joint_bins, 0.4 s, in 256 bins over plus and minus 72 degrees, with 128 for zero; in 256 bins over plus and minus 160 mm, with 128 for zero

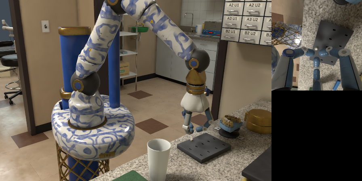R joints -49 20 -5 110 8 50 39, 349 315 54, -4 7 -100, 100 1 -4, 15, tips 0 -15 133, 13 8 133, -14 8 133. Torso joints 518. Base. Camera 995 -148 463, -88 34 -32, 35 94 1

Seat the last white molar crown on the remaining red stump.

126 130 125 131 131 124 129 27 128 128 128 128 128 128 128 128 128 128 128 128 128
